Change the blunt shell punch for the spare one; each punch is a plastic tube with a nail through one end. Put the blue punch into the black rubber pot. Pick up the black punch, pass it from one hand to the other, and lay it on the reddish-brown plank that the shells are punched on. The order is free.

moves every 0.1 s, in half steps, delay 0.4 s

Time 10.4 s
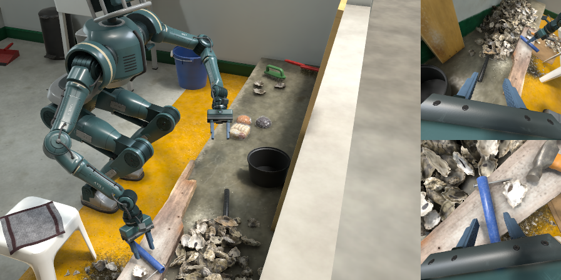C533 R446804524524594476430501429054e375706554 L516758647504559419400501495055e493695757

R500500500
hold
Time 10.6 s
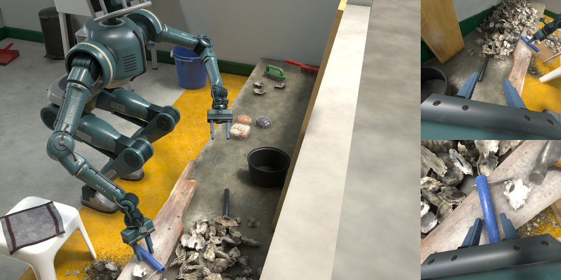C533 R447806523524594476429501430036e377709555 L516758647504559419400501495055e493695757

hold
R504484502
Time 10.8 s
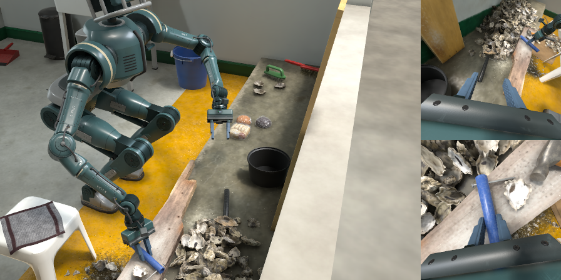C533 R447807523524594476429500429024e377709555 L516758647504559419400501495055e493695757

R507462505
R515432509
R521414519500502500500
